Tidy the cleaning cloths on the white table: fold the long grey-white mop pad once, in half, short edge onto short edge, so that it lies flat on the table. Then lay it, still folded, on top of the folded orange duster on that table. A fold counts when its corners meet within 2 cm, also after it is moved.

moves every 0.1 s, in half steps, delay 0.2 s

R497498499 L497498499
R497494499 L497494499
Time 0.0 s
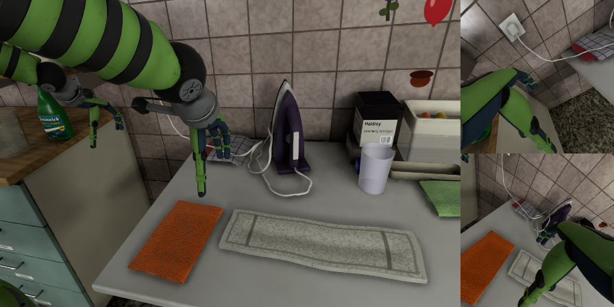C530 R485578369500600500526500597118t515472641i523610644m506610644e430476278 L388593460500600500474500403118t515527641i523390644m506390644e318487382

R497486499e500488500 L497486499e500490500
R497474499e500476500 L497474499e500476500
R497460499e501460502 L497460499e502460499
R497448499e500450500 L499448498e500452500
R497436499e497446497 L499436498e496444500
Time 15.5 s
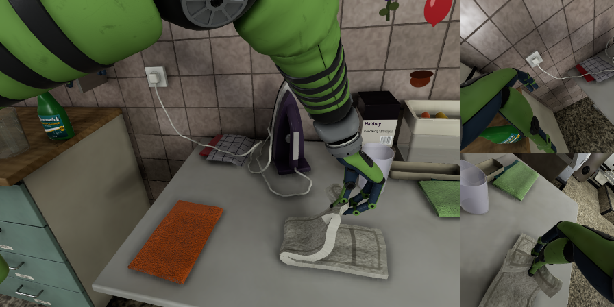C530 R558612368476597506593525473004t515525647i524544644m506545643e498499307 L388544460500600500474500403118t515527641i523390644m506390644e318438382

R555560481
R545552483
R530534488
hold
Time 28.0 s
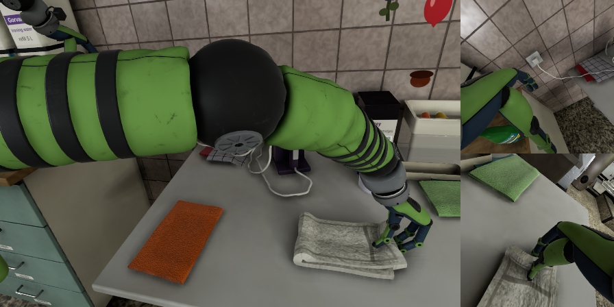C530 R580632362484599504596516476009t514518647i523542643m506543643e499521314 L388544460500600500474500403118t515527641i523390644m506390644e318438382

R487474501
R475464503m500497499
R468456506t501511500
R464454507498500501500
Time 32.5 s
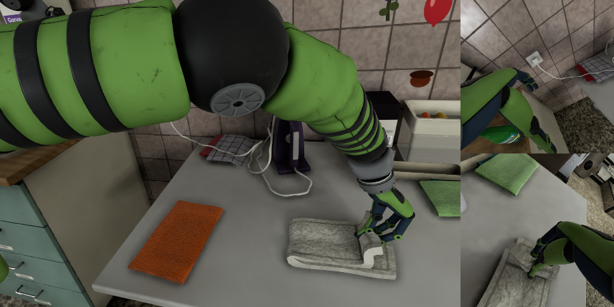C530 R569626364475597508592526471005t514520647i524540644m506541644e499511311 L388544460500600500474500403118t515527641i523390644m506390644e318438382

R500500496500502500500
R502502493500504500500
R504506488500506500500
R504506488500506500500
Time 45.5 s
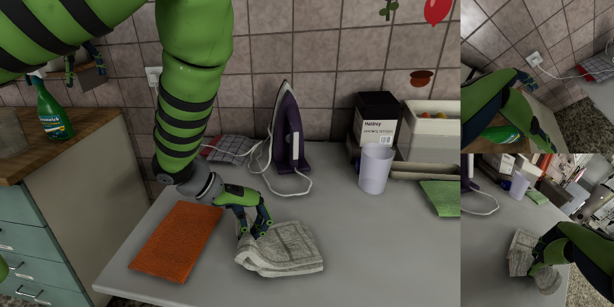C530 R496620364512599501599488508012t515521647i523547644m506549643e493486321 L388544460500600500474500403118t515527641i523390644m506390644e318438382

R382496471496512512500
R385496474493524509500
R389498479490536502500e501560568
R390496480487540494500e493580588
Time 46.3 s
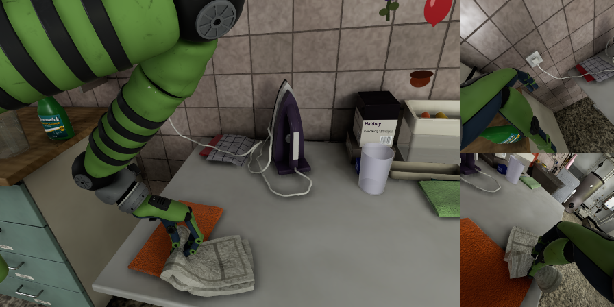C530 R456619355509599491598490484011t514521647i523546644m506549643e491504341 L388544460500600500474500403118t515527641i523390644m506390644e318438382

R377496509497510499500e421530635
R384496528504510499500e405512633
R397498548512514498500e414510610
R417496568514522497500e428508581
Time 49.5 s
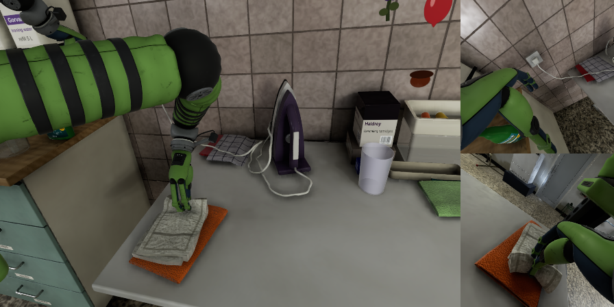C530 R458627402496599488478487403009t513522646i523546644m507548644e482523359 L388544460500600500474500403118t515527641i523390644m506390644e318437382

R497500499
hold
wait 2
R502486499499512498500
R508476499499524498500
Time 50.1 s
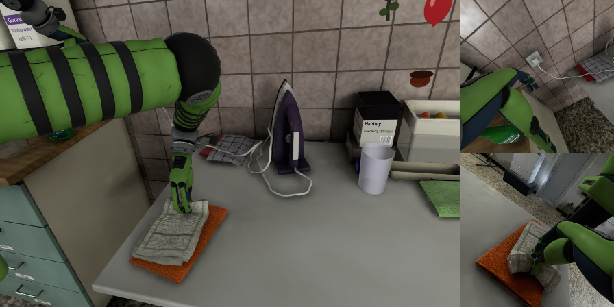C530 R458628402496599488478488403009t513522646i523546644m507548644e482524359 L388544460500600500474500403118t515527641i523390644m506390644e318437382

R516474498499534498500
R520480497499538498500
R522492496500538500500
R524502495500536500500
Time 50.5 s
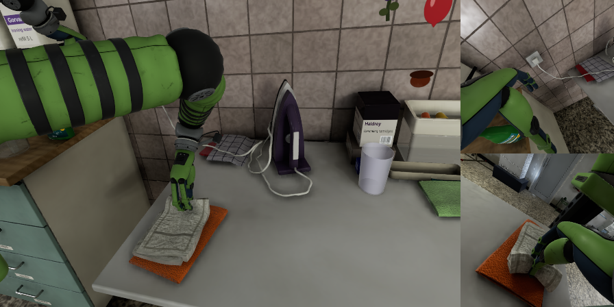C530 R460625402496599488463488408009t513522646i523546644m507548644e484522357 L388544460500600500474500403118t515527641i523390644m506390644e318437382

R518514495500526500500
R509520496
R501516497
R497508499
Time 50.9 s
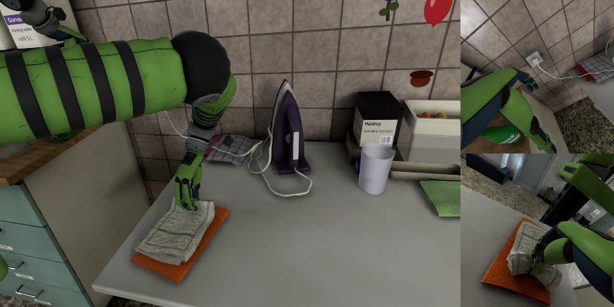C530 R464627401494599489449487415009t513522646i523546644m507548644e486524353 L388544460500600500474500403118t515527641i523390644m506390644e318437382

R497502499
hold
hold
hold
hold
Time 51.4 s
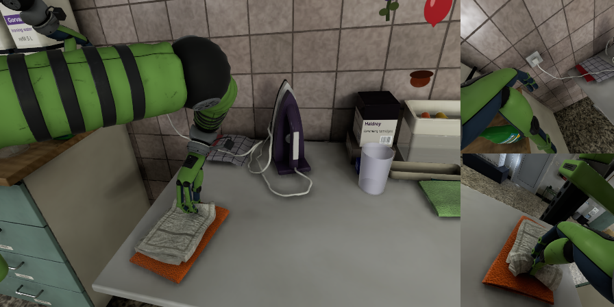C530 R464628401494599489448487415009t513522646i523546644m507548644e486525353 L388544460500600500474500403118t515527641i523390644m506390644e318437382

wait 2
R498498501t502503500i500499499m499500499
Rt502494500i501512501m500512500
R499498503t502484499i501522500m500520499
Rt501481499i499524500m500523500
R499496503i499522499m500518500
Rm500512500
R499494503
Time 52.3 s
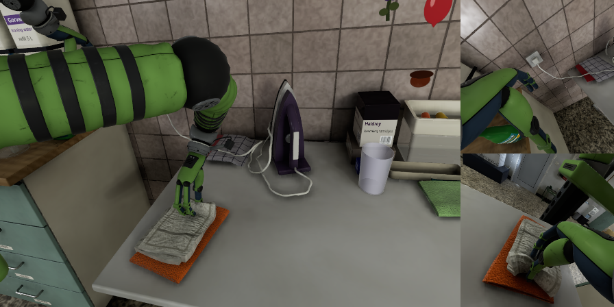C530 R464628402494599489448487415051t515506646i523571644m506572644e486525354 L388544460500600500474500403118t515527641i523390644m506390644e318437382

R501492502502500499500
R501480504507498495500
R502466506510496494500e509472486
R505460513516492492500
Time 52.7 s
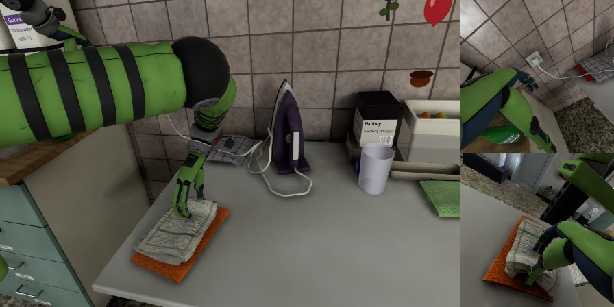C530 R464628402494599489448488415060t515503645i523578644m507578644e486524354 L388544460500600500474500403118t515527641i523390644m506390644e318437382

R508462521518492491500
R513476529520492490500
R515488533518492491500
R512498525512494493500
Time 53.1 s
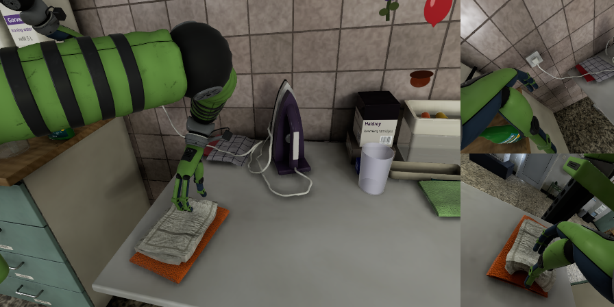C530 R466622405499600498451498413060t515503645i523578644m507579644e487518351 L388544460500600500474500403118t515527641i523390644m506390644e318438382

hold
hold
hold
hold
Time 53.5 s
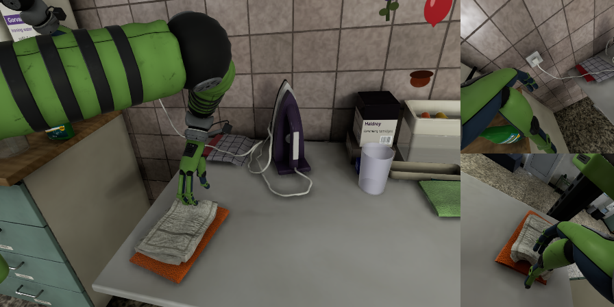C530 R468622410502600505454505411060t515503645i523578644m507579644e487517352 L388544460500600500474500403118t515527641i523390644m506390644e318438382

R501508504
R505518507
R506526510
R504526509
R501526508
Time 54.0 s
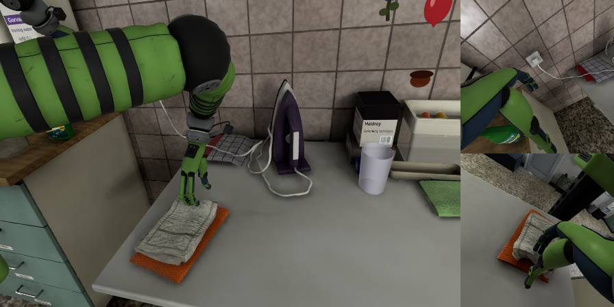C530 R469624411502600505454505411060t515503645i523578644m507579644e486519353 L388544460500600500474500403118t515527641i523390644m506390644e318438382

R500522506
R501516504
R501504504m499500500
R501474502
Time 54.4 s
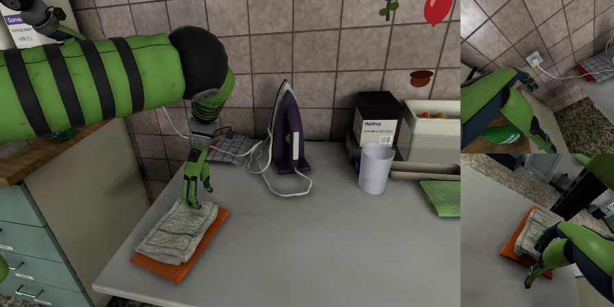C530 R469628412502600505454505411059t515503645i523578644m506578643e485522355 L388544460500600500474500403118t515527641i523390644m506390644e318438382

R497444499
R485420495
R468414489e508442482
R441424480e507452484
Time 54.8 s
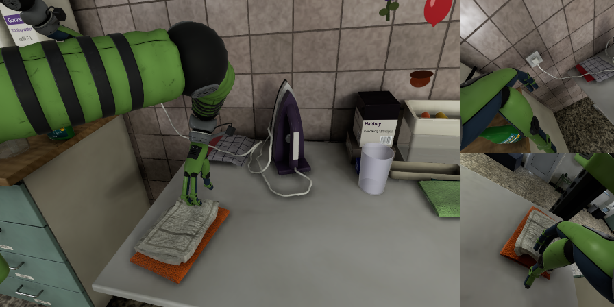C530 R469622412502600505454505411059t515503645i523578644m506578643e486517354 L388544460500600500474500403118t515527641i523390644m506390644e318438382

R416440472
R399452466
R392458464
R390460465500498500500
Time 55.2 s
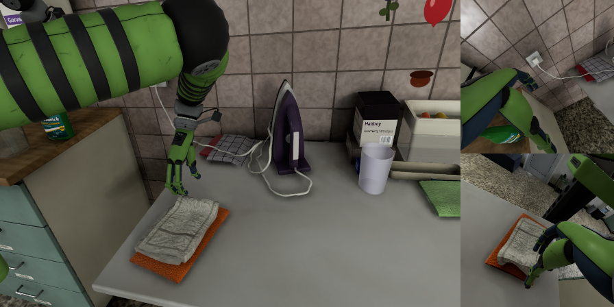C530 R458611409503600505454506411060t515503645i523578644m506578643e487509351 L388544460500600500474500403118t515527641i523390644m506390644e318438382

R395462466
R425472473500500500500
R457484484e497496503
hold
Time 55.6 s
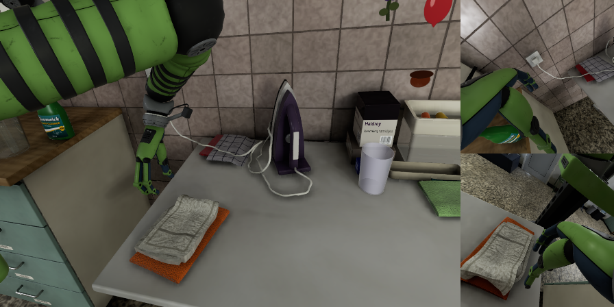C530 R441605403503600505455506411060t515503645i523578644m506578643e485503352 L388544460500600500474500403118t515527641i523390644m506390644e318438382

hold
hold
hold
R508512458500494500500t500505500i500495500m501495500
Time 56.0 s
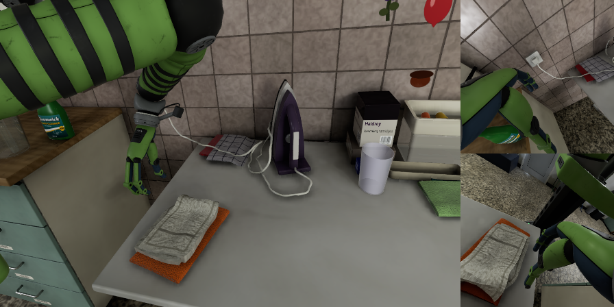C530 R440605403503600505454506411060t515503645i523578644m506578643e486503352 L388544460500600500474500403118t515527641i523390644m506390644e318438382

R518526418502490499500
R528538384502486499500t500505500m500495500e535494429
R529542375502484499500t500502500i500499500m500499500
R527544376500484500500t500505501i500497500m500498500
R524546386500484500500t500501500i500499500m500500501
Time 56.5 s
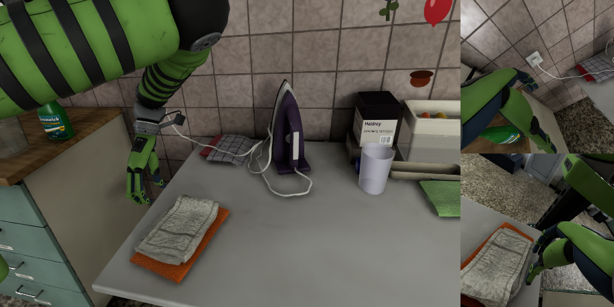C530 R443609390503600506459507409048t515510646i523573644m506573643e490502342 L388544460500600500474500403118t515527641i523390644m506390644e318438382

R519552409t500499500i500499500m500498500e519516454
R512558437500492500500m500499500e516532470
R505560464t500499500
R501554480
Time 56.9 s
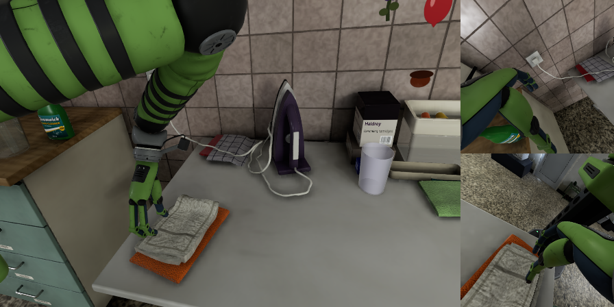C530 R447617373502600507467507406046t515511646i523572644m506572644e494503334 L388544460500600500474500403118t515527641i523390644m506390644e318438382

R498538490500500500500
hold
hold
hold
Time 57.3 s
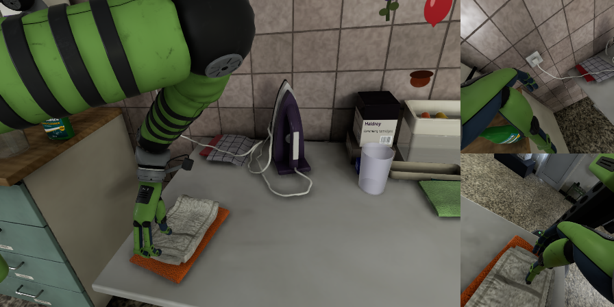C530 R448626369502600506468507406046t515510646i523572644m506572644e494509334 L388544460500600500474500403118t515527641i523390644m506390644e318438382

hold
R500500500
R500504500
R500508500
R497510499
R497510499
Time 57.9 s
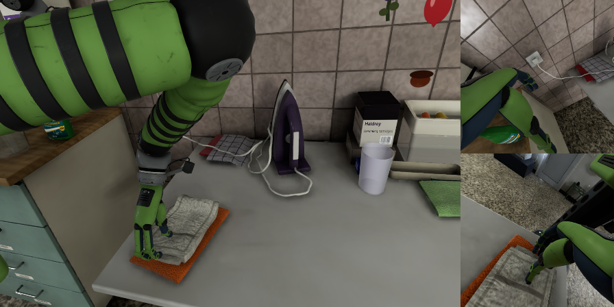C530 R448627369502600506468507406046t515510646i523572644m506572644e495509334 L388544460500600500474500403118t515527641i523390644m506390644e318438382

R497510499
R497510499
R497510499
R497510499
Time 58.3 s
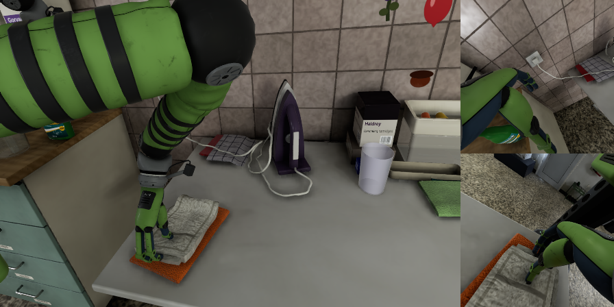C530 R448629369502600507468507406046t515510646i523572644m506572644e494511334 L388544460500600500474500403118t515527641i523390644m506390644e318438382

R497510499
R497508499
R497498499
hold
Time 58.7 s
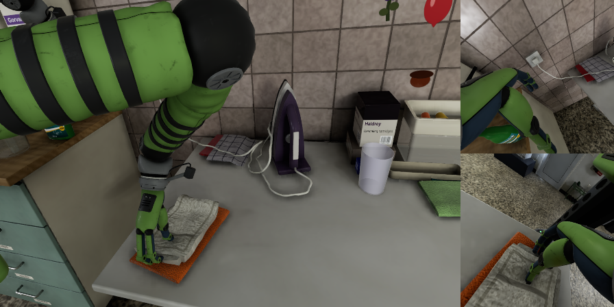C530 R448630369502600507468507406046t515510646i523572643m506572644e494512335 L388544460500600500474500403118t515527641i523390644m506390644e318438382

hold
hold
Rt499500500i500500501
hold
hold
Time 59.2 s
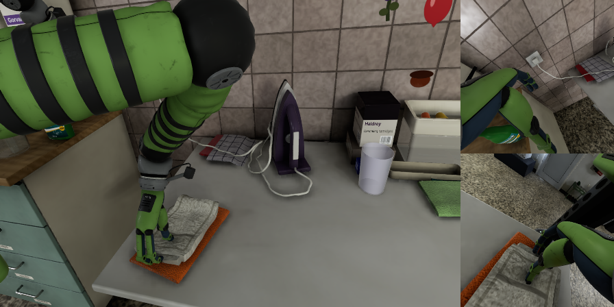C530 R448630369502600507468507406046t515510646i523572643m506571644e494511335 L388544460500600500474500403118t515527641i523390644m506390644e318438382

R500498500494502500500
R500498500488502502500
R498498501
hold
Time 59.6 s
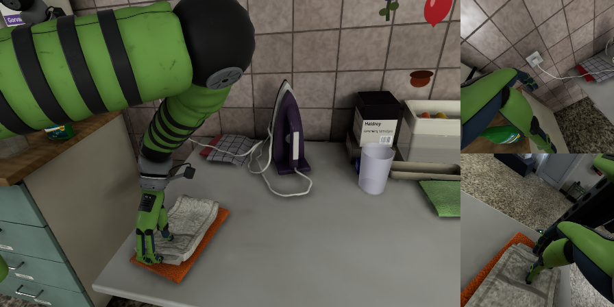C530 R448630369502600505467506406046t515510646i523571644m506571644e494512336 L388544460500600500474500403118t515527641i523390644m506390644e318438382

R497500499496500501500i501500499
hold
Rt500501500
Ri499500500
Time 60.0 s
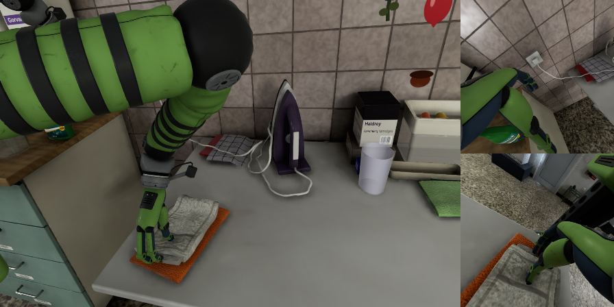C530 R448630369501600501467501406047t514509646i523571644m506571644e494513337 L388544460500600500474500403118t515527641i523390644m506390644e318438382

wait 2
Rt500505500i500496500m500495500
hold
Rt500505500i500496500m500495500
Rt500505500i500496500m500495500
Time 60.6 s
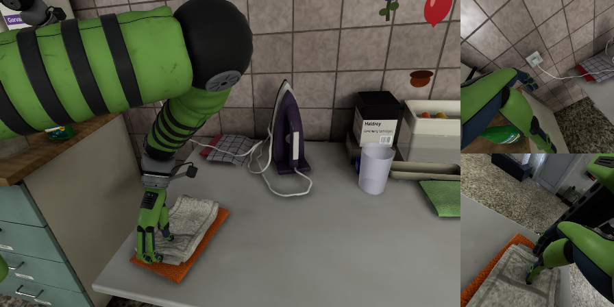C530 R448630369501600501467501406043t514511646i523569644m506569644e494513337 L388544460500600500474500403118t515527641i523390644m506390644e318438382

R497500499t500505500i500496500m500495500
Rt500505500i500496500m500495500
Rt500505500i500496500m500495500
Rt500505500i500495500m500495500
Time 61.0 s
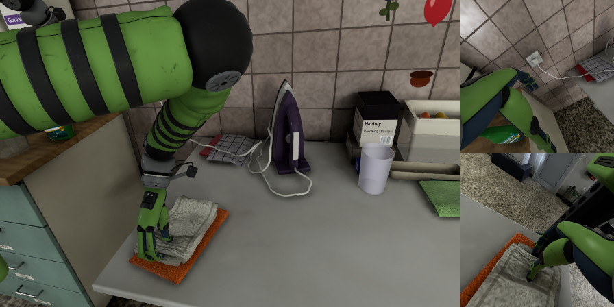C530 R448630370501600501467501406033t514516646i523565644m506563644e494513337 L388544460500600500474500403118t515527641i523390644m506390644e318438382

Rt500505500i500495500m500495500
Rt500505500i500495500m500495500
Rt500505500i500495500m500494500
Rt500505500i500494500m500494500
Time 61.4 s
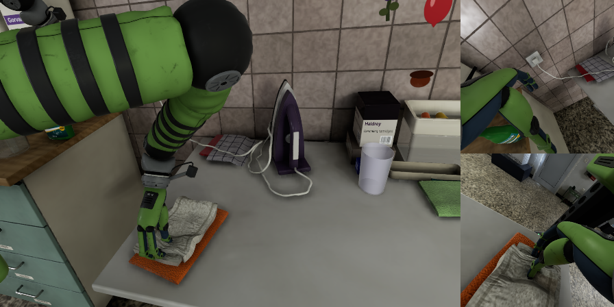C530 R448630370501600501467501406025t515519647i523561644m506558644e494513337 L388544460500600500474500403118t515527641i523390644m506390644e318438382

Rt500505500i500494500m500494500
Rt500505500i500493499m500493499
Rt500505500i500493499m500493499
Rt500501500i500493499m500493499
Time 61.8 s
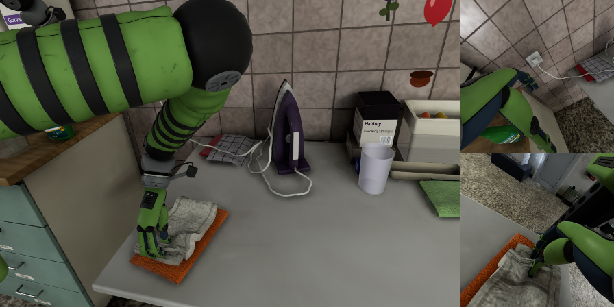C530 R448630369501600501467501406017t515522647i523555645m506553645e494513337 L388544460500600500474500403118t515527641i523390644m506390644e318438382

Ri499494500m500499499
R497500499i499494500
Rt500501500i499498499m500498499
Rt500506501i499496498m500496499
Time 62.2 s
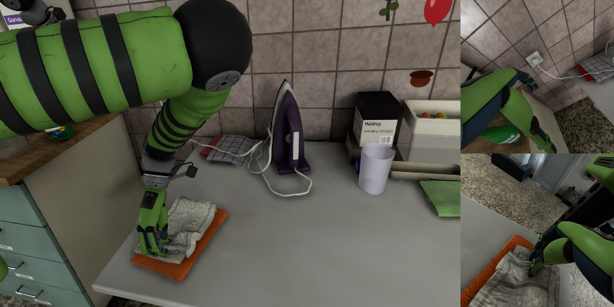C530 R448630369501600501467501406013t515522647i524550645m506550644e494513337 L388544460500600500474500403118t515527641i523390644m506390644e318438382

Rt500510500i499495496m500494498
Rt500513500i499494497
R497500499t500512500i499495498m499496499
Rt500512500m499496499
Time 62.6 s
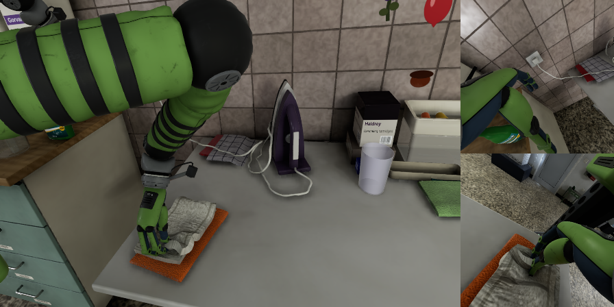C530 R448630369501600501467501406005t515525647i522545642m506546643e494513337 L388544460500600500474500403118t515527641i523390644m506390644e318438382

Ri499495499
hold
Ri499495498m500495498
Rt501512500
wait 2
R499480503504500499500
R501460508509500496500
R504440516513500495500
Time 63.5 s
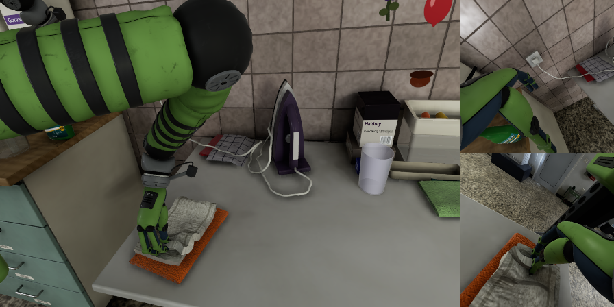C530 R448630370501600501467501406004t515525647i523544642m506545643e494512337 L388544460500600500474500403118t515527641i523390644m506390644e318438382

R506428521513502495500
R508418533511502496500e494438485
R510408543509502496500e492438486
R511404551509502496500
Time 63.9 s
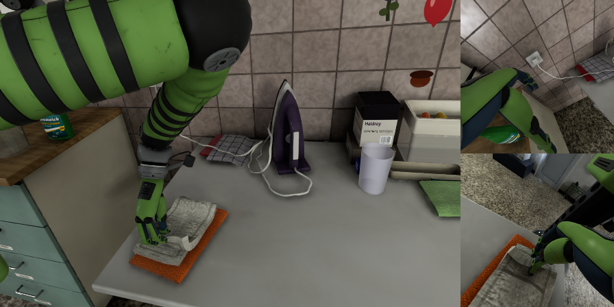C530 R449621373503600508466508406003t515526647i523544643m506545643e493502334 L388544460500600500474500403118t515527641i523390644m506390644e318438382

R513400555509502496500
R515404561509502496500
R517406566507502497500
R520414574506504498500e485466512
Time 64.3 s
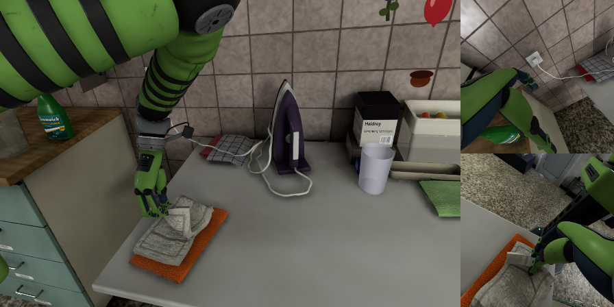C530 R451605381505599513465514407003t515526647i523544643m506545643e491491333 L388544460500600500474500403118t515527641i523390644m506390644e318438382

R524418579
R528424584
R527434582502502499500
R518464564504502499500
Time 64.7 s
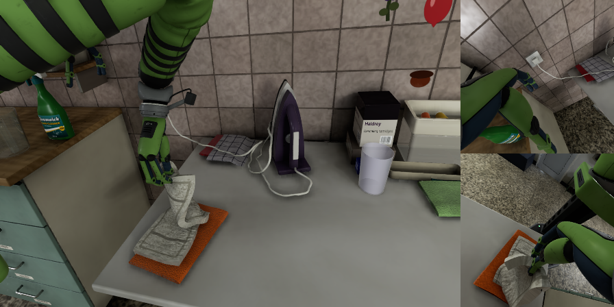C530 R455591394506599515464517408003t515526647i523544643m506545643e488486336 L388544460500600500474500403118t515527641i523390644m506390644e318438382

R507500536
R493538498506502498500
R481560469506500498500e513528491
R474570448506500498500e518528480
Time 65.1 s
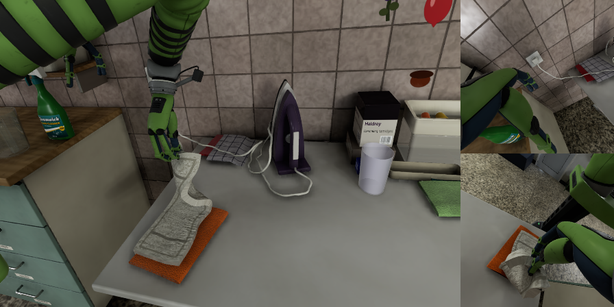C530 R458587404507598517463518409003t515526647i523544643m506545643e487487339 L388544460500600500474500403118t515527641i523390644m506390644e318438382

R469574437506500498500e517528478
R470572432506500498500e515524479
R469572431506500498500e515524479
R469568431506500498500e515524479
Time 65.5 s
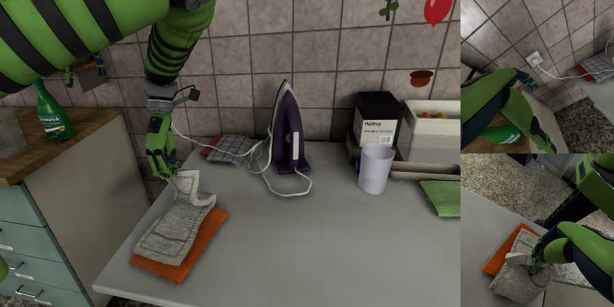C530 R454600395508598520463522410003t515526647i523544643m506545643e490491336 L388544460500600500474500403118t515527641i523390644m506390644e318438382

R469566431506500498500e514526482
R470562432
R473558435504502499500
R475550441
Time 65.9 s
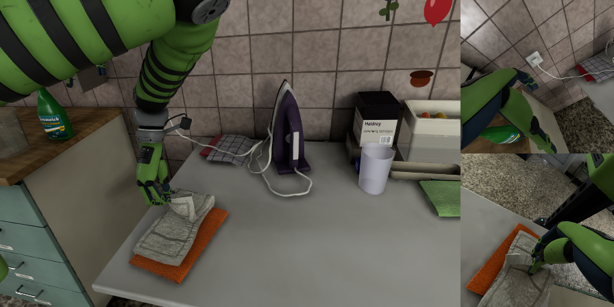C530 R450610385510597523464525410003t515526647i523544643m506545643e492495333 L388544460500600500474500403118t515527641i523390644m506390644e318438382

R477544447
R476540449500502500500
R478538455e507528495
R485526467e506524493
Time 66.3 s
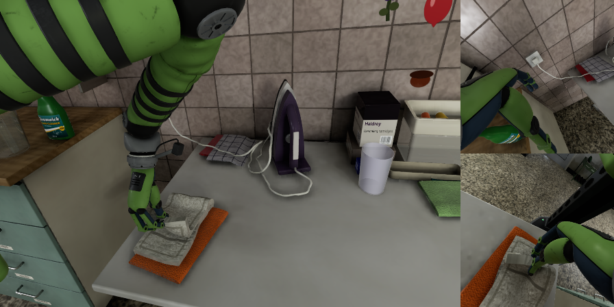C530 R446619375510597524463526411003t515526647i523544643m506545643e493498332 L388544460500600500474500403118t515527641i523390644m506390644e318438382

hold
hold
hold
R497498499
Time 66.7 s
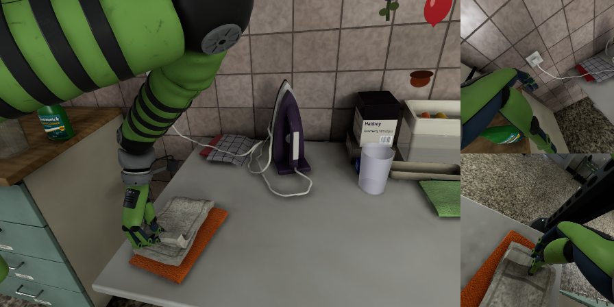C530 R445623371510597524462526411003t515526647i523544643m506545643e494501331 L388544460500600500474500403118t515527641i523390644m506390644e318438382

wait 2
R496504495500502500500
R495508491500506500500
R493512488
R493512488500506500500
R494508490500504500500
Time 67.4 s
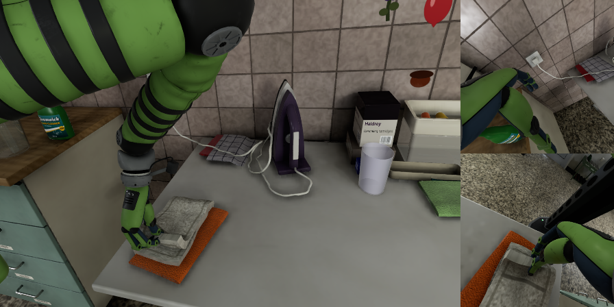C530 R444624370511597523460526412003t515526647i523544643m506545643e495502330 L388544460500600500474500403118t515527641i523390644m506390644e318438382

R495504493
hold
hold
hold
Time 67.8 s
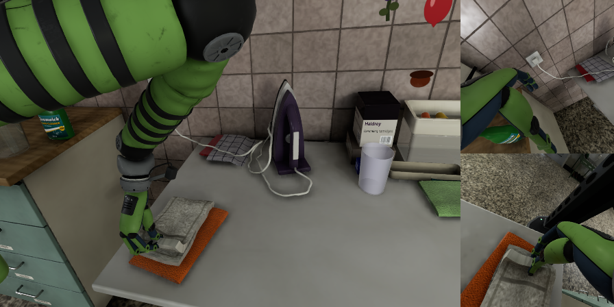C530 R444625369511597523459526413003t515526647i523544643m506545643e495503330 L388544460500600500474500403118t515527641i523390644m506390644e318438382

R499498496502500499500t500509500i499499499m500499499
Rt500496500i501513501m500513501
R498498494t500482499i501523501m500524501
R496498495t500476498i501526501m500529500
R496498495i500523500
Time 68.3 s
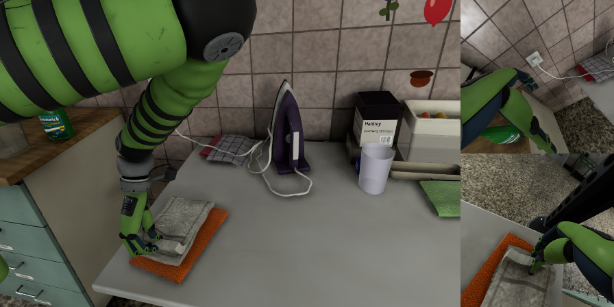C530 R444625368511597524459526413019t515522647i523555643m506557644e495503330 L388544460500600500474500403118t515527641i523390644m506390644e318438382

R496498495t500491499m500512500
R496498495
R495496493498500501500m500502500
R492486486489500504500
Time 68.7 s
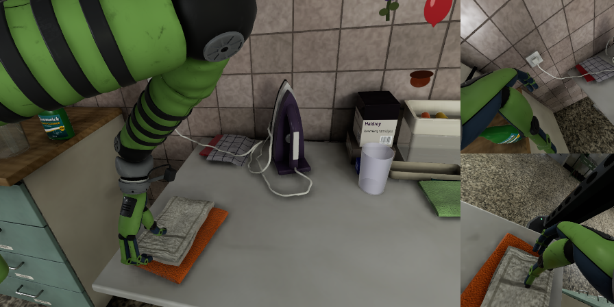C530 R443625368511596524459526413059t515503645i523578643m506578644e495502330 L388544460500600500474500403118t515527641i523390644m506390644e318438382

R490472480480500510500
R492452484475500512500
R496436495475500512500e496476500
R499424520480500510500e493472505
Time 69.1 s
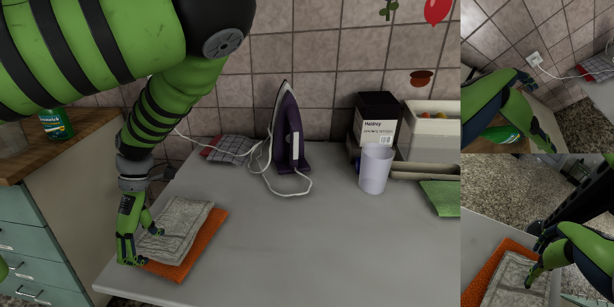C530 R442622365507599515458517411060t515503645i523578643m506578644e495501330 L388544460500600500474500403118t515527641i523390644m506390644e318438382

R500422545486502508500
R495436575
R491452598496502501500
R484466613498502501500e478516571
